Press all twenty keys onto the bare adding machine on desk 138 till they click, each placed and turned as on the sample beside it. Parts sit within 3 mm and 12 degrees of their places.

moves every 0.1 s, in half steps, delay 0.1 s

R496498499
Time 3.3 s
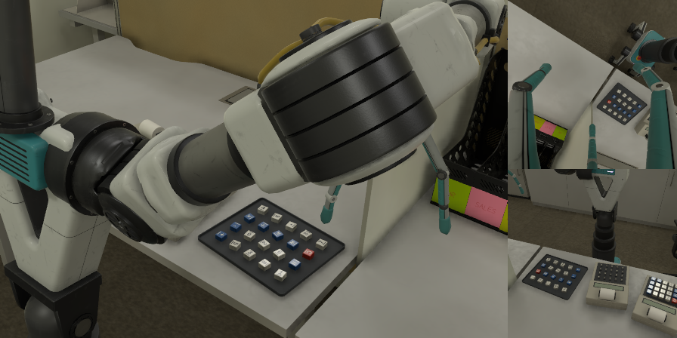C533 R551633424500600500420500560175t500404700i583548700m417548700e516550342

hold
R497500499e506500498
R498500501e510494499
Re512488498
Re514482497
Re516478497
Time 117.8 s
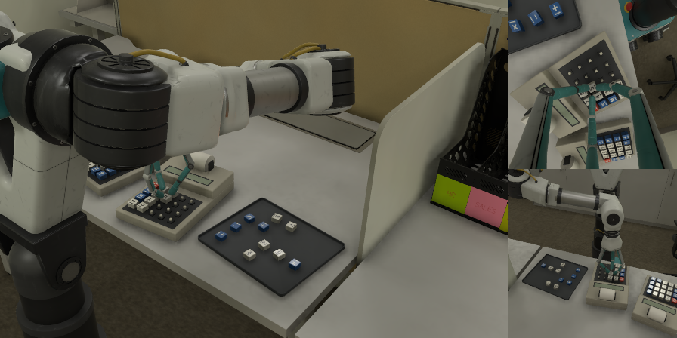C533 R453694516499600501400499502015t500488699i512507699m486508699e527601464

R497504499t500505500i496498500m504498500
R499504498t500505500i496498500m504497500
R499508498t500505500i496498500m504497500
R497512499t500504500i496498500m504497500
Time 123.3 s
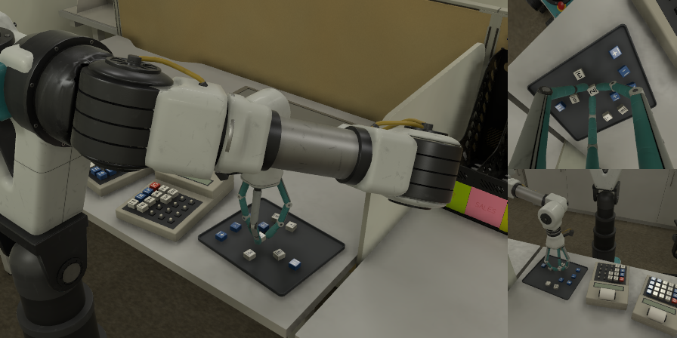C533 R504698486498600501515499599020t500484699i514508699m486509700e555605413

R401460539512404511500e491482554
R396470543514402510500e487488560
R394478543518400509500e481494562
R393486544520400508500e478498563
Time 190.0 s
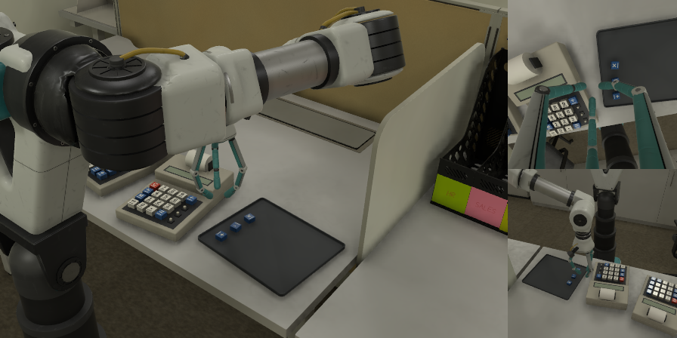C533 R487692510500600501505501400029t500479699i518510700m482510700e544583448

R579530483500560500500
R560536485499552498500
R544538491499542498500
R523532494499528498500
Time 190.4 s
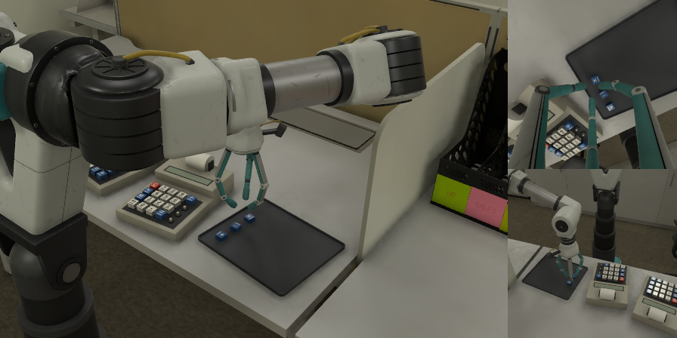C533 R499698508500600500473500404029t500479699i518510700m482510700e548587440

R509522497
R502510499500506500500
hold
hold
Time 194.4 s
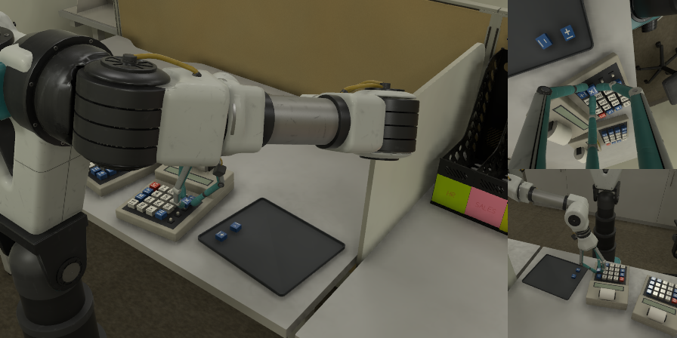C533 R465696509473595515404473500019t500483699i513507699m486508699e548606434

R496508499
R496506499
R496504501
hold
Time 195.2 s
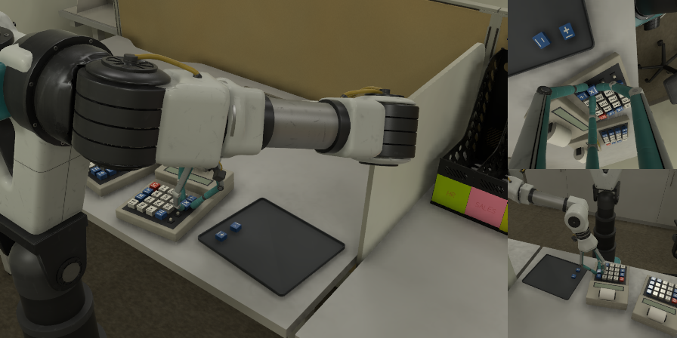C533 R465697509473595517404473499019t500483699i513507699m486508699e547607434

Rt500499500i501500500m499500500
Rt500499500i501501500m499501500
Rt500498500i502501500m498501500
hold
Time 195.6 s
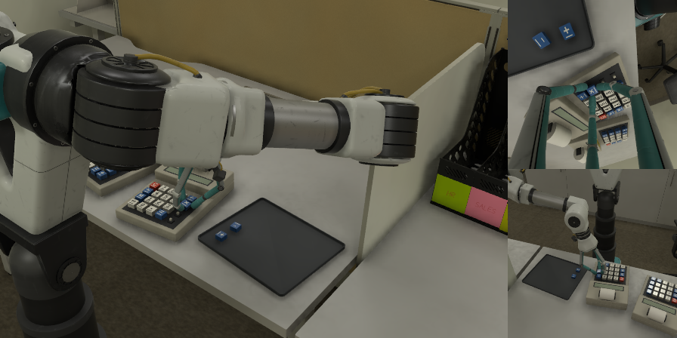C533 R465697509473595517404473499022t500482699i514508699m485509699e547607434

Rm498501500
hold
Rt500501500m498502500
hold
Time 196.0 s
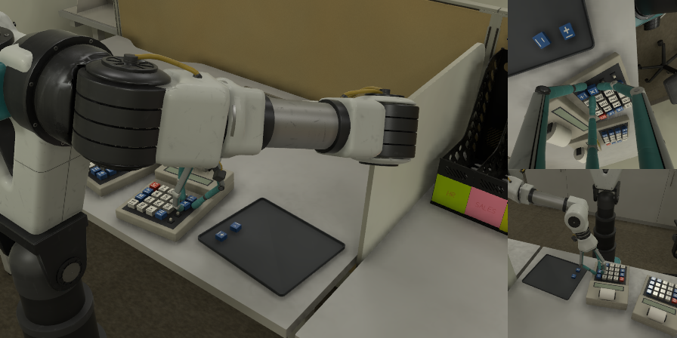C533 R465697509473595517404473499024t500481699i515509699m484509699e547607434

Ri501501500
Rt500499500i502501500m499500500
hold
R496494499497500497500
R494486500495500491500
R491480503489500481500
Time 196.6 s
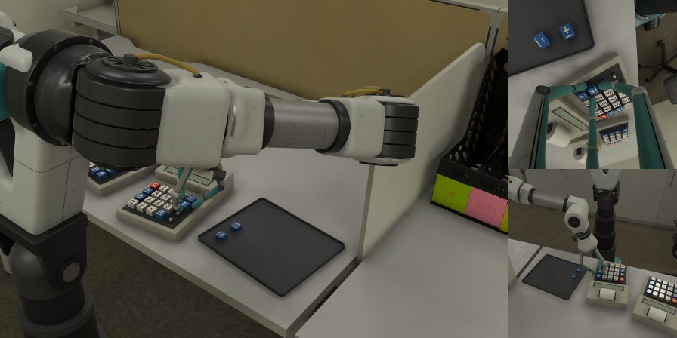C533 R465697509473595516404473499027t500480699i517510699m482510699e547606435

R487478505483500470500
R486482507479500465500t500504500i496498500m503498500
R486488507479500463500
R489494504483500470500t500504500i496498500m503498500
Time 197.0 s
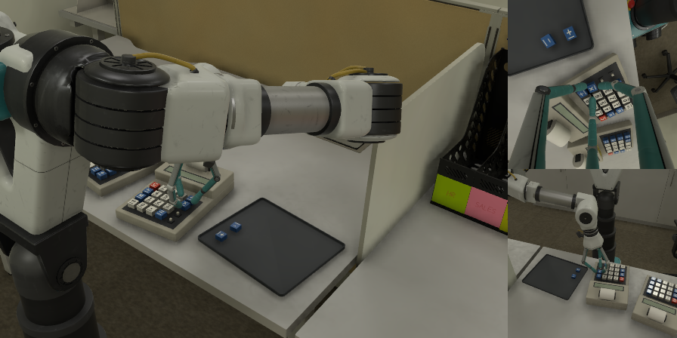C533 R464694509490599507401489501023t500483699i515509699m484509699e539601450

R492498501490500482500t500504500i496498500m503498500
R496500499t500504500i496498500m503498500
R499502498t500504500i496498500m503498500
R497506499t500504500i496498500m503498500
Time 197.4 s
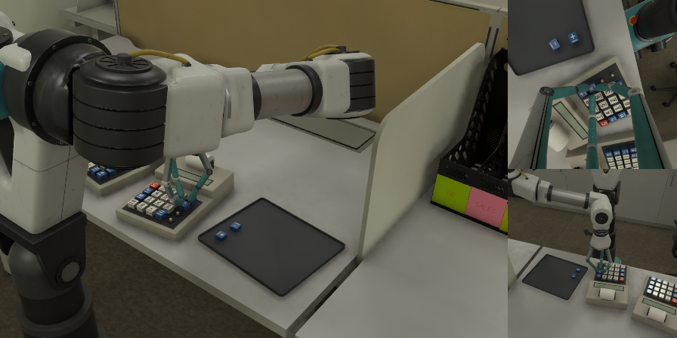C533 R464694509500600500400500502013t500488699i510506699m488507699e535600455

R497512499t500504500i496498500m503498500
R496516499t500504500i496498500m503498500
R498518501t500504500i496498500m504498500
R498520501t500504500i496498500
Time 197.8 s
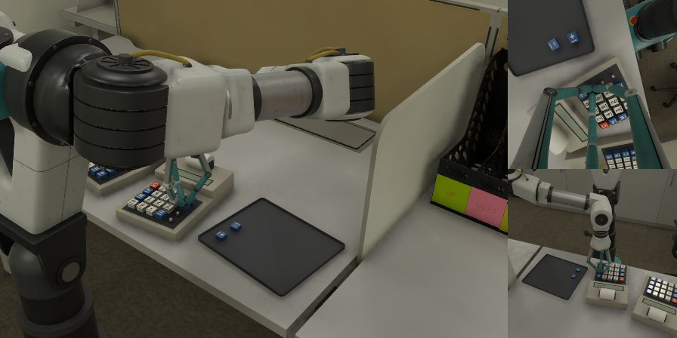C533 R464696509500600501400500501005t500492699i507504699m491505699e535601455

Rt500504500m504498500
Rt500504500m504498500
hold
Rm504498500
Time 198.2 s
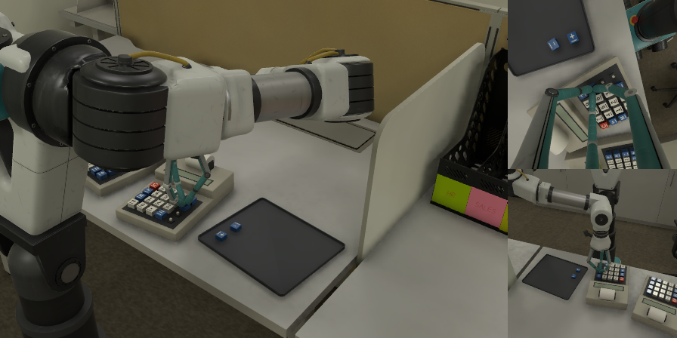C533 R464696509500600501400500501001t500494699i507504699m494504699e535601456

hold
Rm504498500
R497506499
R499492498t500501499i498499499m502499499e506488498
R507484495500494500500t500497499i502501499m498501499
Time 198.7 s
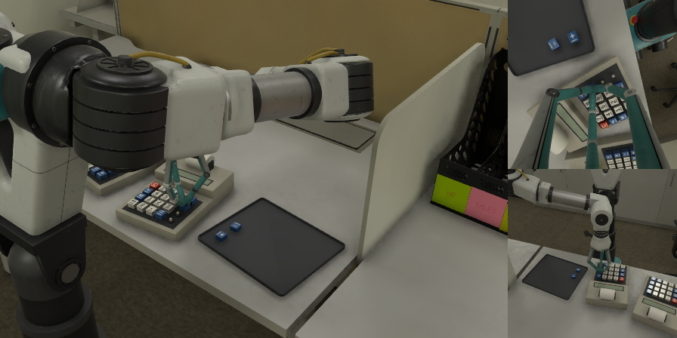C533 R464696509500600500400500501000t500494700i506504700m495503700e535600456

R516478492500484500500t500490500i508504500m492504500
R537478485500466500500t500486500i511506500m488507500
R558482478500446500500i509506500
R579492472499430498500i505503500
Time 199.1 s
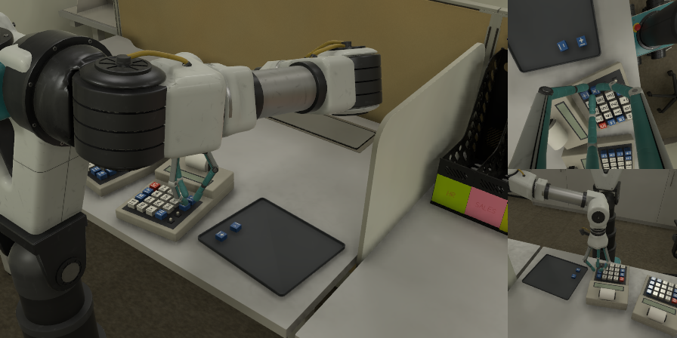C533 R470693507500600500401500484025t500481699i516509699m484509699e539596452

R591500468499418498500m498501500
R594510467499414498500
R589520469500414500500
R570530476500426500500e531486449
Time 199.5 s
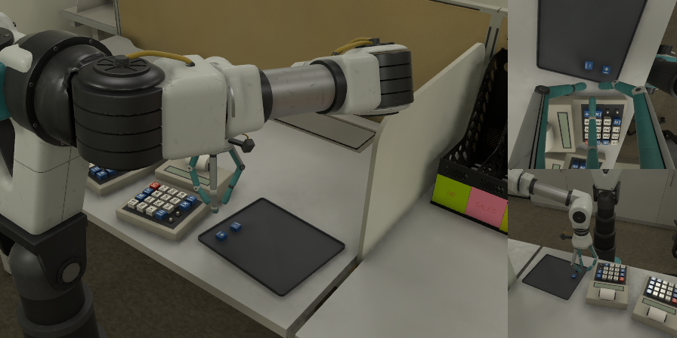C533 R486694502500600500421500439029t500480699i518510699m482510699e547591441

R549536483500440500500e517496469
R526534491499458498500
R511524496499476498500
R503514497
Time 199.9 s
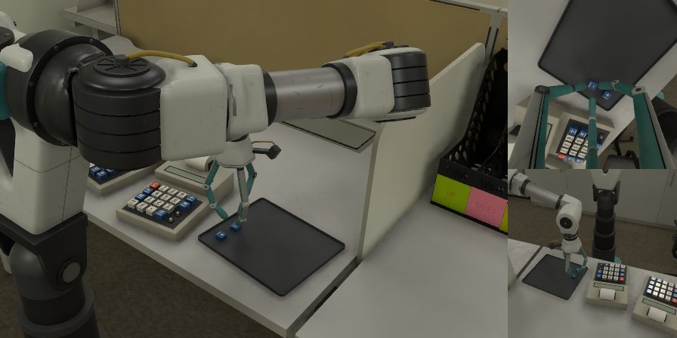C533 R493700499500600500442500418029t500480699i518510699m482510699e549591437

R499504498500496500500
hold
hold
hold
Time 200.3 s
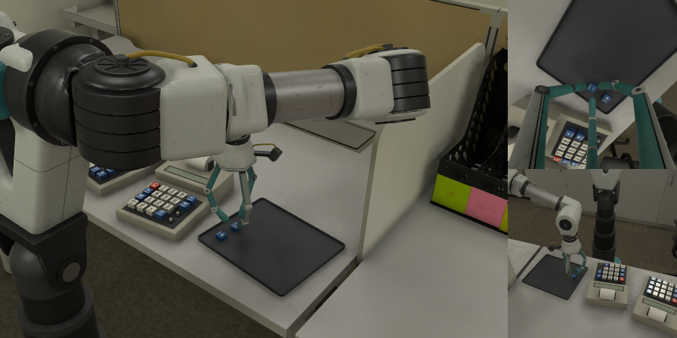C533 R493701499500600500444500417029t500480699i518510699m482510699e549591437

R496506499
R496514499
R496522499
R497522499t500502500i498499500m502499500
R498516501t500504500i496498500m504498500
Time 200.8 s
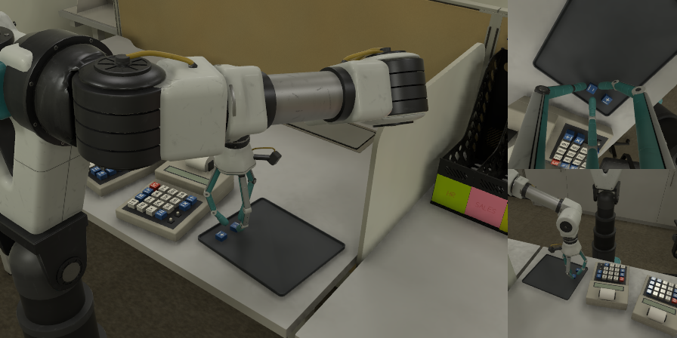C533 R493704499500600500444500417028t500480699i518510699m482510699e549593438

R498508501m504498500
Rt500504500i496498500m504498500
R497500499t500501500i498499499m502499499
R497500499t500502499i496498498m504498498
hold
Ri497499499
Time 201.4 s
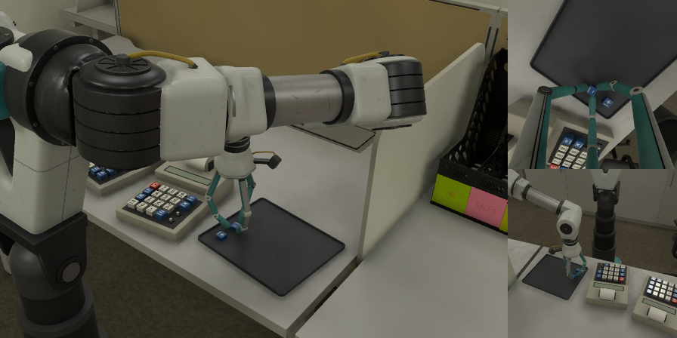C533 R493705499500600500444500417020t500484699i515508699m486508699e549594438

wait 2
R497494499
R496490499502504499500
R494482500502526499500
R492474501501552502500
R487470500501576504500
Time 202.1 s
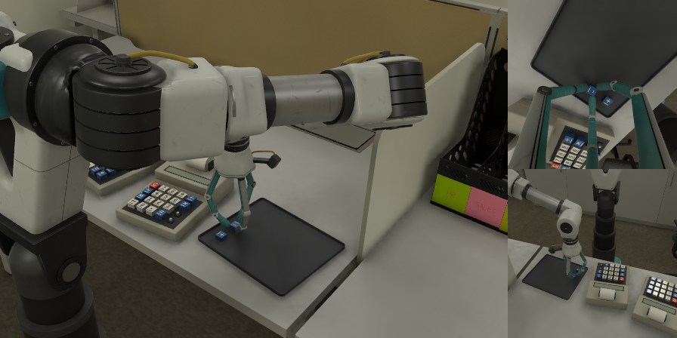C533 R493704499500600501437500422020t500484699i515508699m486508699e549594437

R481468500502590506500e505508485
R475470500501596508500
R472472504501598508500
R469478502500598511500
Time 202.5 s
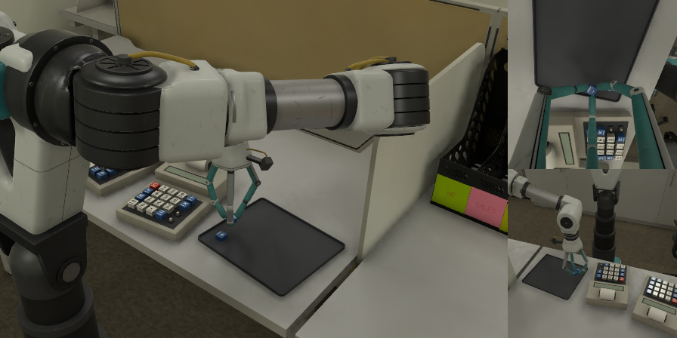C533 R489698499497600502406498465020t500484699i515508699m486508699e550596434

R466482501498598513500
R465484502498600513500
R463486502497600516500e499528485
R461488503495598517500
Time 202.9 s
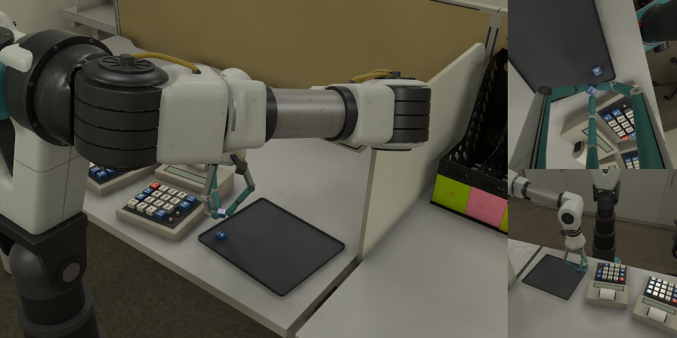C533 R484695500492600505403491524020t500484699i515508699m486508699e550602432

R463490502495598517500
R463492502493598517500
R463492502492598520500
R461494503490598520500
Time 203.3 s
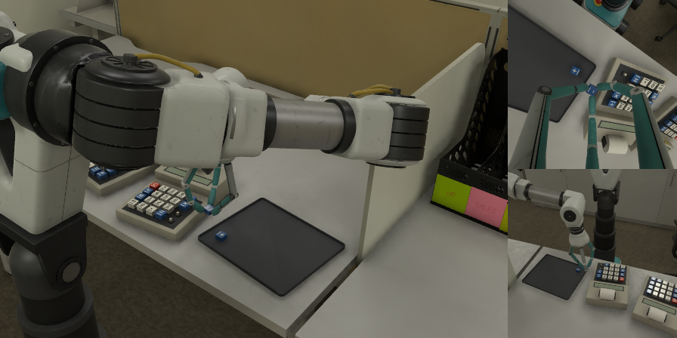C533 R477694501486599509434484574020t500484699i515508699m486508699e549608429

R461496503488598521500e494540483
R461498503486596522500e492540484
R463500502486596522500e491542482
R463502502485594522500e489546481
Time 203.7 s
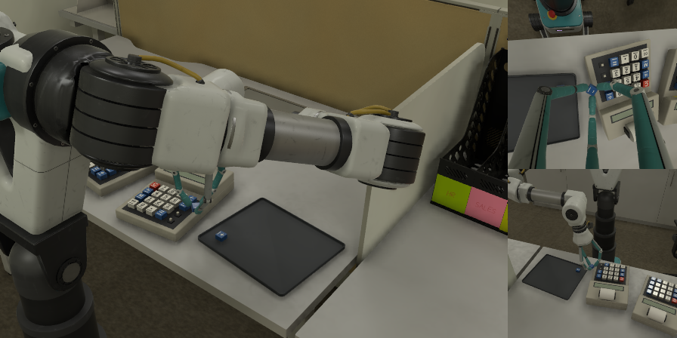C533 R470693502479597512488485598020t500484699i515508699m486508699e547615427

R465504502485590522500e486546479
R469506502486576520500
R475508502489560517500
R482508502493538511500
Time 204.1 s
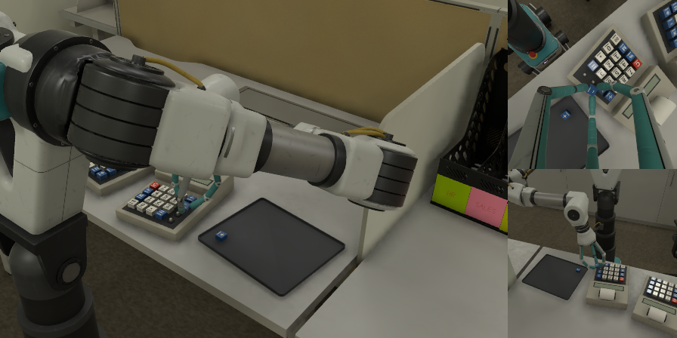C533 R464694502474595515539496592020t500484699i515508699m486508699e545623425

hold
R494502500
hold
hold
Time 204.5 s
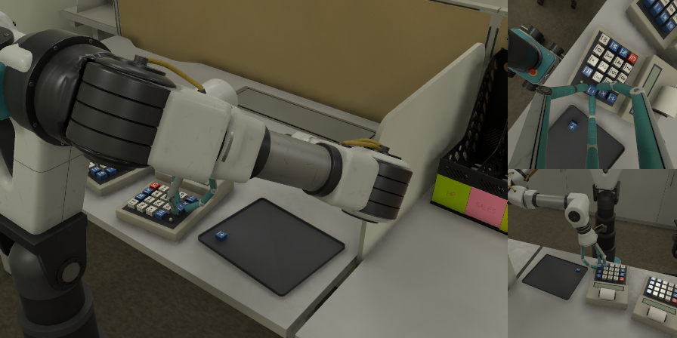C533 R463695503473595516550500586020t500484699i515508699m486508699e544625424

R496502499
R496506499502500499500
R494510500
R494510500
R494508502
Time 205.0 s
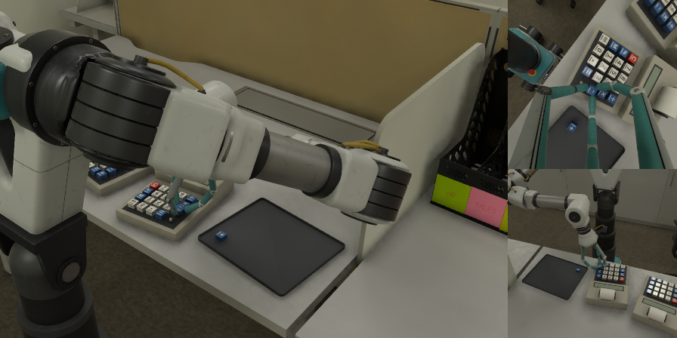C533 R462697503473595517550499586020t500484699i515508699m486508699e544626424

hold
R496502501
hold
hold
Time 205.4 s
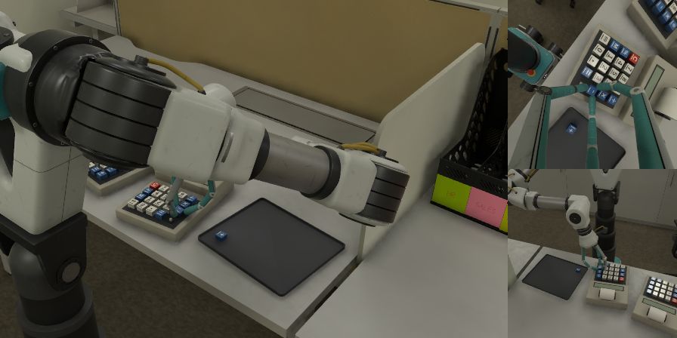C533 R462698503473595517550499586020t500484699i515508699m486508699e543626424

Rt500501500i498499500m502500500
Rt500499500i499500500m500500501
Ri501500500m499500500
Rt500498500i502501500m499501500
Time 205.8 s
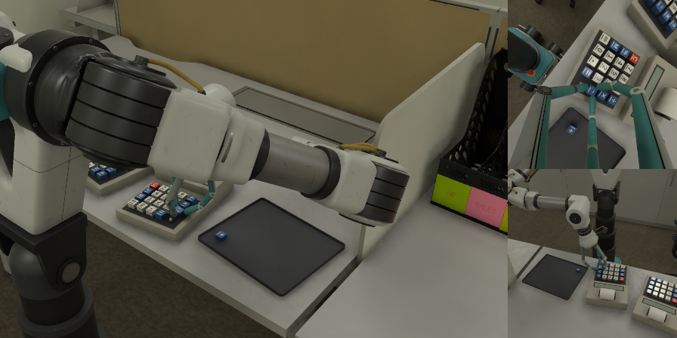C533 R462698503473595517550499586021t500483699i515508699m485509700e543626424

Rt500498500m499501499
hold
Ri502501500
Ri503502500
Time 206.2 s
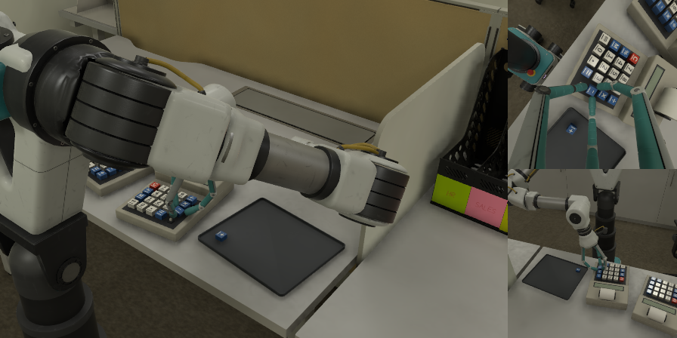C533 R462698503473595517550499586024t500481699i515508699m484509699e543626424

hold
hold
Ri503502501
hold
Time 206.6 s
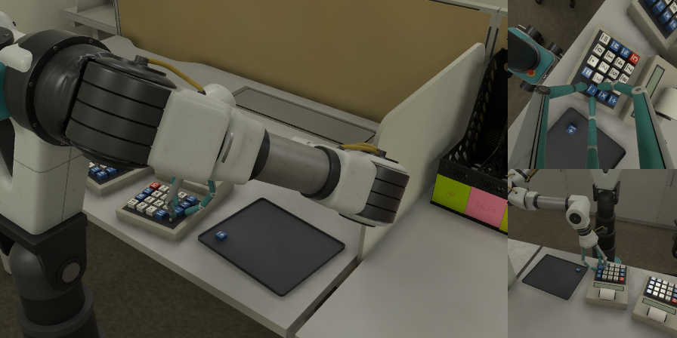C533 R462698503473595517550499586025t500481699i516509698m484509699e543626424

R494490500496500495500
R492482503491500486500
R487476505485500476500
R485478505480500467500t500501501i499500501m501500501
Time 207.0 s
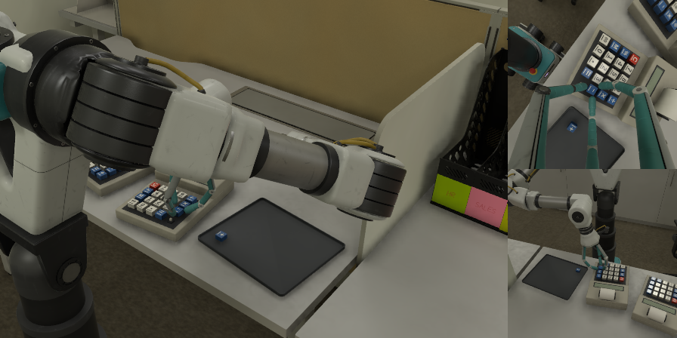C533 R462696503479597513550499586027t500481699i519511699m484509699e542625430

R483484506477500464500t500503501i497498501m503499501
R486490507479500465500t500504500i496498500
R491496503485500476500t500505500i495497500m504497500
R494500500t500505500i495497500m504497500
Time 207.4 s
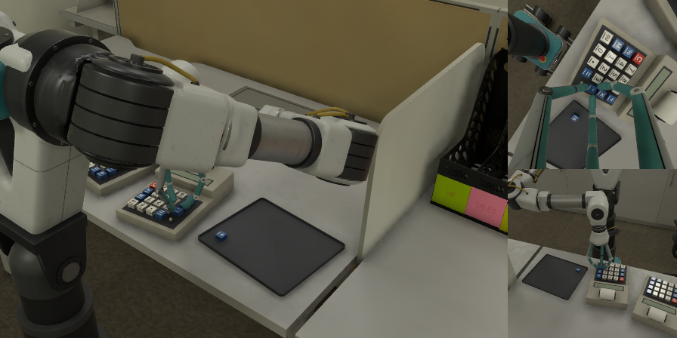C533 R461694504498600501550500587019t500486699i515509700m487508700e534621446

R497502499t500505500i496497500m504497500
R499504498t500505500i495497500m504498500e503494501
R497508499t500505500i495497500m504498500
R498512501t500505500i495497500m504498500
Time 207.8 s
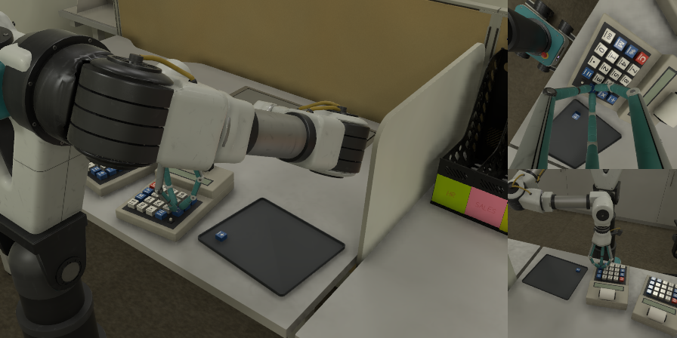C533 R461695503500600500550500587005t500492699i509505700m492505700e533621447

R497518499t500505500i495497500m504497500
R497522499i495498500m504498500
Ri495498500m505498500
R499522498t500504498i494497498m505497498
